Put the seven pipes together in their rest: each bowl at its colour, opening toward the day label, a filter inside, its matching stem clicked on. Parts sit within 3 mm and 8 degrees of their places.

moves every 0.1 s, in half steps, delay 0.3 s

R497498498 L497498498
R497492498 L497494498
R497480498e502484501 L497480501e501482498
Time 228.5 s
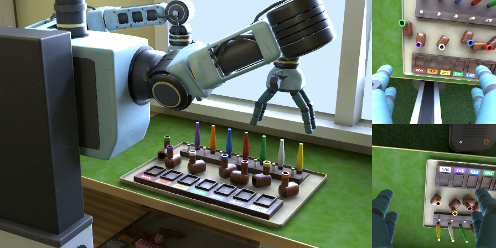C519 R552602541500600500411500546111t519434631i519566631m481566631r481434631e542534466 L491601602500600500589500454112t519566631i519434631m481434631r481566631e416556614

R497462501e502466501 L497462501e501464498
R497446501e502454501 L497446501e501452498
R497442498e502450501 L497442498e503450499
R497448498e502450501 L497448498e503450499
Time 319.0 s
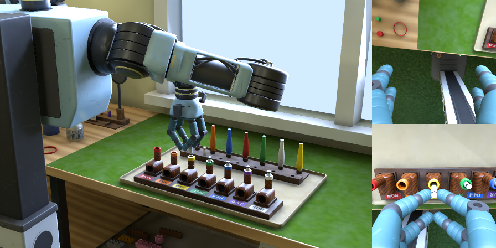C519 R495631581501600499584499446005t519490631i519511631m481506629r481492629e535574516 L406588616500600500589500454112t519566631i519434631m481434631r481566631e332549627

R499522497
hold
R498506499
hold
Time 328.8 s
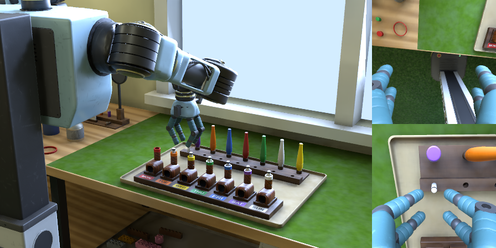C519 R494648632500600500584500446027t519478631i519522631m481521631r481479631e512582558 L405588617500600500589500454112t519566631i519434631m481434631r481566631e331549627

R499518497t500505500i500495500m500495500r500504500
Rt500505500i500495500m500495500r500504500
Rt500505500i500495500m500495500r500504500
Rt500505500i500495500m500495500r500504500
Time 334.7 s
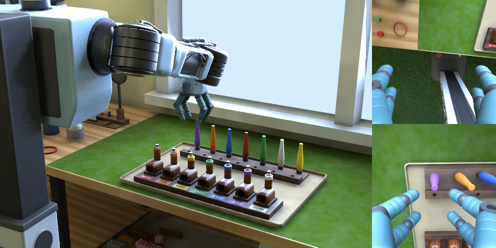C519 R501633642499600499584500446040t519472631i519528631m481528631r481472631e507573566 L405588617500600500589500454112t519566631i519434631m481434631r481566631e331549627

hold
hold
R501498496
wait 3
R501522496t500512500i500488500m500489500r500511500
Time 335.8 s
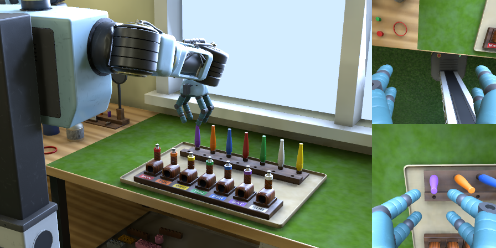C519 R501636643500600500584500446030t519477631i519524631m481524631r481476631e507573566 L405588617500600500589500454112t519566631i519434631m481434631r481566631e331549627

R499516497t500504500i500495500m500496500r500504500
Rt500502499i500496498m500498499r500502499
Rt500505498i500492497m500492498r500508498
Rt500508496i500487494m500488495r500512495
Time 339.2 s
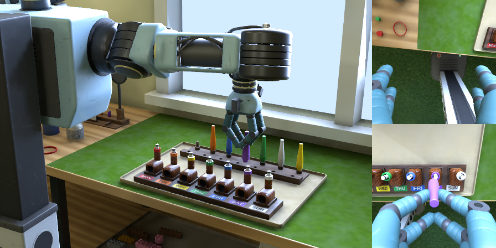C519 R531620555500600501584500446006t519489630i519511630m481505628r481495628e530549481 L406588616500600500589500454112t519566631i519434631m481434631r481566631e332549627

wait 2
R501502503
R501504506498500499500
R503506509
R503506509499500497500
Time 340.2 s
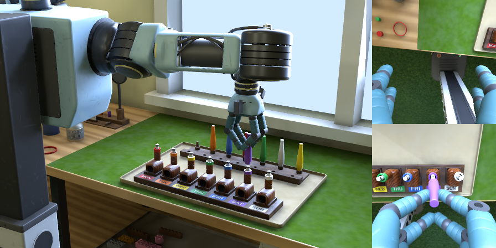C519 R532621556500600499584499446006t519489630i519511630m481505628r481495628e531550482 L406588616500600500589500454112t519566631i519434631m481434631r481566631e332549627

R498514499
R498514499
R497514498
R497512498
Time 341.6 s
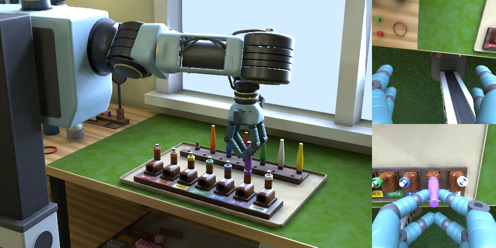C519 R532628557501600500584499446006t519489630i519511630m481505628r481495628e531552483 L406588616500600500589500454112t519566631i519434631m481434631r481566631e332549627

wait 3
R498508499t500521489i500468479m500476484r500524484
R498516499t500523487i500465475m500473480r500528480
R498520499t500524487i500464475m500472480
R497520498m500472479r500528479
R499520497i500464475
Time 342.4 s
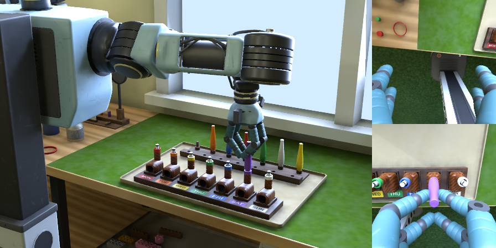C519 R532628557501600500584499446006t519489630i519511630m481505628r481495628e532552483 L406588616500600500589500454112t519566631i519434631m481434631r481566631e332549627

R499520497
hold
hold
R499512497
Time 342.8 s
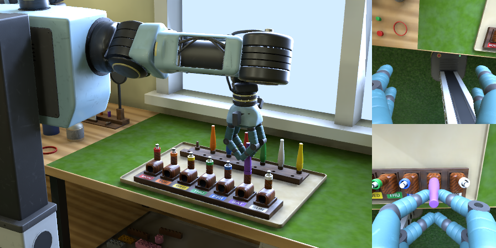C519 R532629557502600501584498446005t519489630i519511630m481505628r481495628e532552484 L405588616500600500589500454112t519566631i519434631m481434631r481566631e332549627

R499504497
R499498497
R499490497496498502500
R499490497
hold
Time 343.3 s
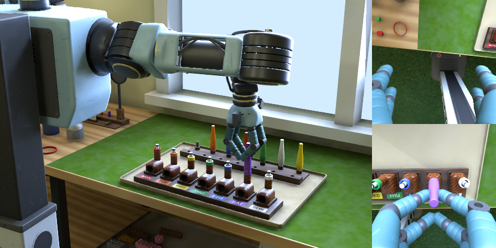C519 R532629557502600501584499445005t519489630i519511630m481505628r481495628e532552484 L405588616500600500589500454112t519566631i519434631m481434631r481566631e332549627

R497494498
hold
hold
hold
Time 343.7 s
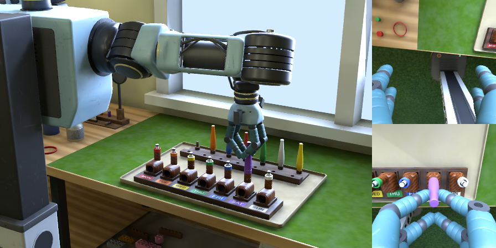C519 R532628557501600499584498446005t519489630i519511630m481505628r481495628e532552484 L406588616500600500589500454112t519566631i519434631m481434631r481566631e332549627

R498502499t500522488i500467478m500474482r500525482
R498504499t500517492i500474485m500481489r500519489
R498506499t500513494i500479489m500486492r500514492
Rt500511496i500482492m500490495r500510495
Rt500509496i500485493m500492496r500508496
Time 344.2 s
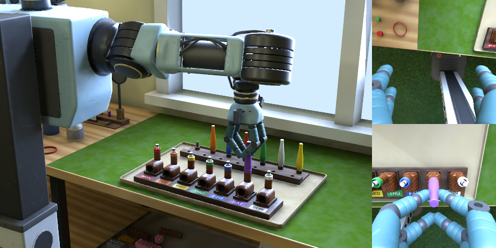C519 R532628557501600499584498446005t519489630i519511630m481505628r481495628e532552484 L406588616500600500589500454112t519566631i519434631m481434631r481566631e332549627

Rt500508497i500487494m500494497r500506497
Rt500507497i500488495m500495498r500505498
Rt500506498i500489496m500496499r500504499
Ri500490496m500497499r500503499
Rt500504499i500492497m500498499r500502499
Rt500502499i500497499m500499499r500501499
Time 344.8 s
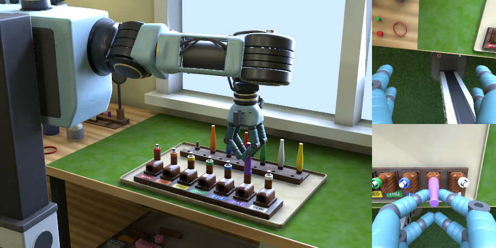C519 R532628557501600499584498446008t519488630i519512631m481507629r481493629e532552484 L406588616500600500589500454112t519566631i519434631m481434631r481566631e332549627

R499498497t500499500i500501500m500501500r500499500
R499496497t500497500i500503500m500503500r500497500
R498494499t500495500i500505500m500505500r500495500
R499482502t500484500i500516499m500517501r500483501
R503466507t500487500i500514500m500517502r500483502
R517446528i500510500m500515502r500485502
R536436555t500497500
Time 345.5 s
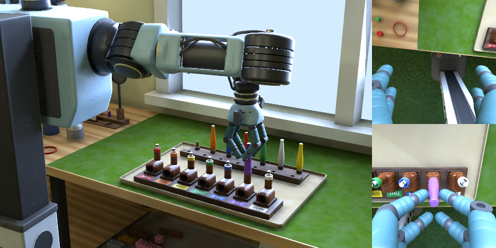C519 R532628557501600499584498446013t519485631i519515631m481509629r481491629e532552484 L406588616500600500589500454112t519566631i519434631m481434631r481566631e332549627

R554444586
R568466607m500502500r500498500
R574500616502500501500e522560620
R574530616m500501500r500499500e512552623
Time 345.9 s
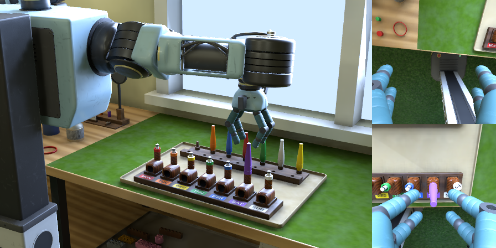C519 R536619563501600499584499446039t519472631i519527631m481526631r481474631e533554486 L406588616500600500589500454112t519566631i519434631m481434631r481566631e332549627

R571556611
R567568606
R562568596502500497500
R553560583
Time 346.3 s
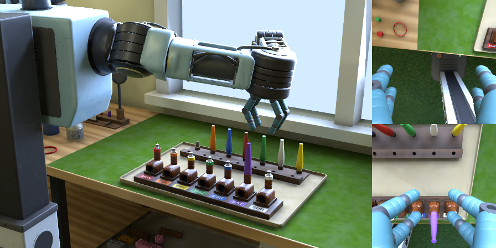C519 R549619583499600499584500446039t519472631i519528631m481528631r481473631e537564505 L406588617500600500589500454112t519566631i519434631m481434631r481566631e332549627

R539544561
R525528538
R514514519
R506506506
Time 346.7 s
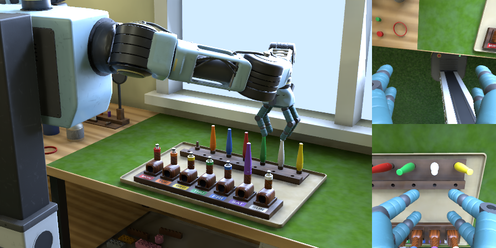C519 R559631600498600499584501446039t519472631i519528631m481528631r481473631e534571526 L406588617500600500589500454112t519566631i519434631m481434631r481566631e332549627

hold
hold
hold
R499522497t500511500i500488500m500488500r500512500
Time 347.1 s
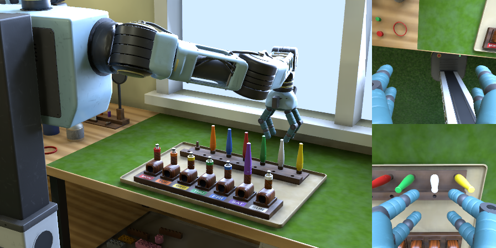C519 R562633604499600500584500446039t519472631i519528631m481528631r481473631e532572533 L406588616500600500589500454112t519566631i519434631m481434631r481566631e331549627

R499546494
R498556496t500511500i500488500m500488500r500512500
R497550498t500503500i500497500m500497500r500503500
R497532498t500504499i500494498m500493498r500507498
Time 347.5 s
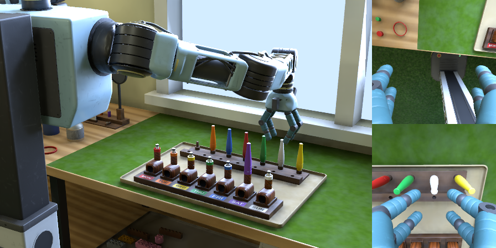C519 R562635604500600500584500446030t519477631i519523631m481523631r481477631e532572533 L406588616500600500589500454112t519566631i519434631m481434631r481566631e331549627

R498516499t500504500i500496500m500495500r500505500
Ri500496500
R498500499t500503501i500497501
Rt500500499i500498499m500498499r500502499
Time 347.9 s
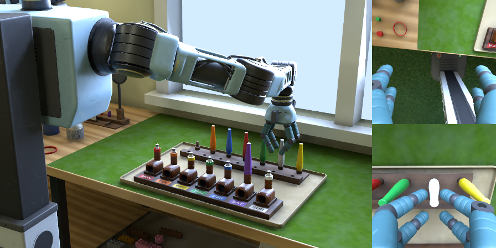C519 R562643603500600500584500446016t519484631i519516631m481516631r481484631e530575535 L406588616500600500589500454112t519566631i519434631m481434631r481566631e331549627

Rt500503498i500493497m500494497r500506497
Rt500506497i500489495m500490495r500510495
hold
Rt500507498
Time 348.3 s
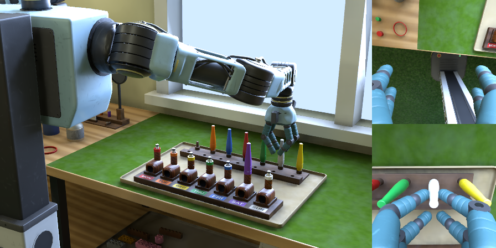C519 R562644603500600500584500446010t519486631i519513631m481511631r481489631e530576535 L406588616500600500589500454112t519566631i519434631m481434631r481566631e331549627

Rt500509496i500487494m500491496r500509496
R498490496t500515494i500478489m500483491r500517491
R499478497t500518491i500474485m500479487r500521487
R498466499i500473485m500479487r500521487
R498458499i500473484m500479487r500521487
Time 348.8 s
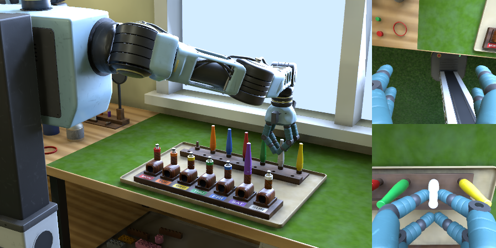C519 R562644603500600500584500446008t519487630i519512630m481506628r481494628e530576535 L406588616500600500589500454112t519566631i519434631m481434631r481566631e331549627

R496454495
R493454488t500514494i500476487m500482490r500518490
R484456466t500509497i500484493m500490495r500510495
R474458437t500506498i500488495m500493497r500506497
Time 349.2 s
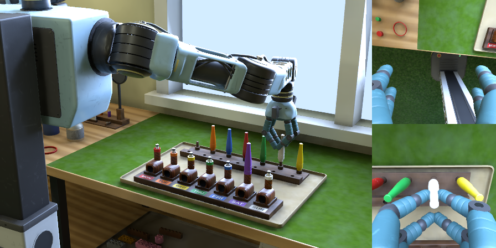C519 R562639603500600500584500446006t519489629i519511630m481505628r481495628e531574534 L406588616500600500589500454112t519566631i519434631m481434631r481566631e331549627

R464458405t500508497i500486494m500492496r500508496
R458454379t500510496i500483493m500489495r500511495
R456454363t500512495i500480491m500486493r500514493
R455456358t500514494i500478489m500483491r500517491
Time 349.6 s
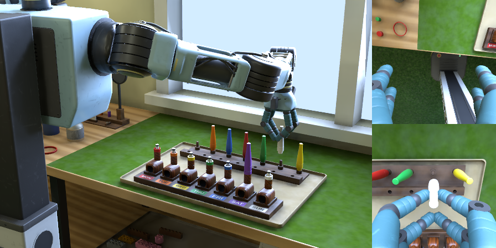C519 R560632599501600500584499446007t519488630i519511630m481506628r481494628e534571526 L406588617500600500589500454112t519566631i519434631m481434631r481566631e331549627

R456464356t500516493i500475486m500481489r500519489
R455470358t500518491i500473484m500478487r500522487
R454480369
R455488387m500479487r500521487
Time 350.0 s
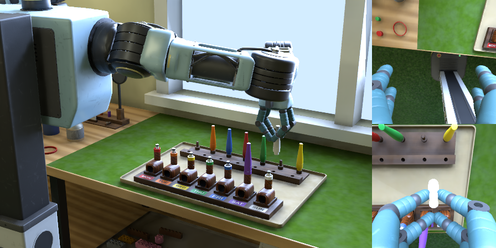C519 R553624577501600501584499446007t519488630i519511630m481505628r481495628e536563502 L406588616500600500589500454112t519566631i519434631m481434631r481566631e331549627

R464496416t500517492
R474500445
R487502470
Rt500512495i500480489m500486492r500514492
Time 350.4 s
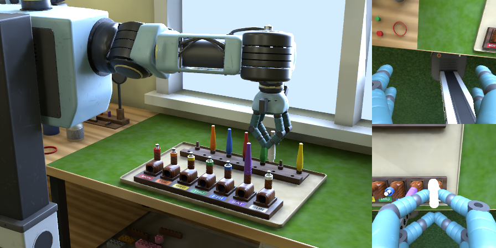C519 R546620554501600501584499446006t519489630i519511630m481505628r481495628e530549481 L406588616500600500589500454112t519566631i519434631m481434631r481566631e332549627

R496500495t500506498i500488495m500494497r500506497
hold
Rm500493497r500507497
hold
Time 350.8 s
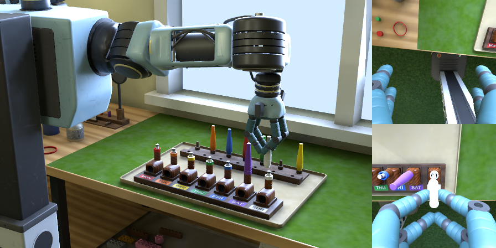C519 R543620547500600500584500446006t519489630i519511630m481505628r481495628e526544475 L406588616500600500589500454112t519566631i519434631m481434631r481566631e332549627

R501500503
R504504505
R504506508
R504506508
R504506508
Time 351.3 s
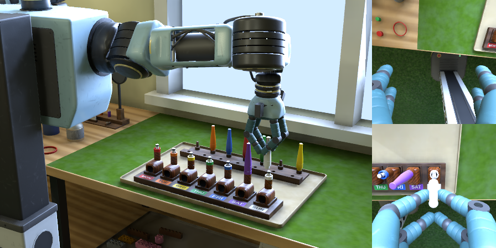C519 R543621547500600500584500446007t519488630i519511631m481506629r481494629e526544475 L406588616500600500589500454112t519566631i519434631m481434631r481566631e332549627

R504508505
R501510503
R498512499
R498512499
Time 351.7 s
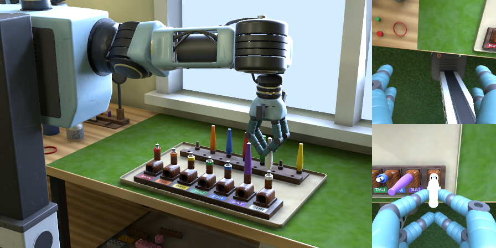C519 R544622549500600500584500446007t519488630i519511631m481506629r481494629e528545477 L406588616500600500589500454112t519566631i519434631m481434631r481566631e332549627

R499514497
R499514497
R498514499
R497512498
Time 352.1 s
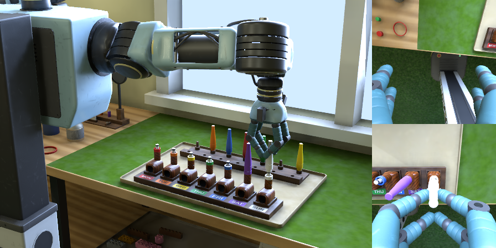C519 R544624549500600500584500446007t519488630i519511631m481506629r481494629e528546478 L406588616500600500589500454112t519566631i519434631m481434631r481566631e332549627

R497510498
hold
hold
hold
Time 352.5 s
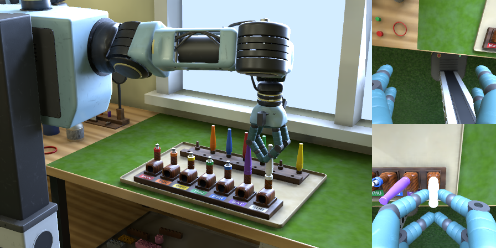C519 R545627549500600500584500446007t519488630i519511631m481506629r481494629e528547478 L406588616500600500589500454112t519566631i519434631m481434631r481566631e332549627

R498508499t500509496i500485493m500490495r500510495
R498518499t500510496i500483492m500488494r500512494
R498522499t500511496i500482491m500487494r500513494
R498524499t500512495i500480490m500485492r500515492
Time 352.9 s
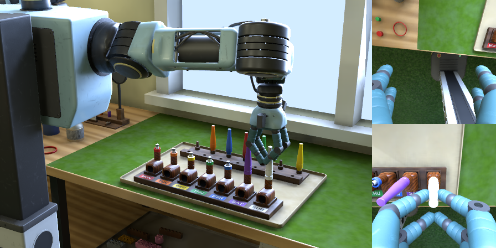C519 R544628549500600500584500446007t519488630i519511631m481506629r481494629e529547478 L406588616500600500589500454112t519566631i519434631m481434631r481566631e332549627

R498522499t500515494i500477488m500482490r500518490
Rt500518492i500474486m500479487r500521487
Rt500520490i500471483m500475484r500524484
R501516496t500522488i500468480m500473481r500527481
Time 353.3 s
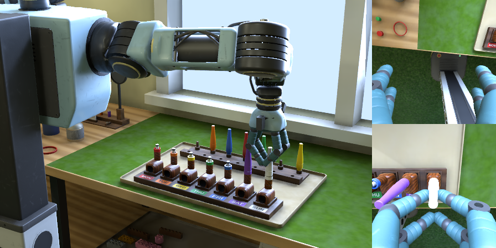C519 R544629549501600501584500446006t519488630i519511630m481506629r481494629e529547479 L405588616500600500589500454112t519566631i519434631m481434631r481566631e332549627

R501508496t500524486i500465476m500470477r500530477
R499498497t500524487
R499492497m500470478r500530478
R499490497
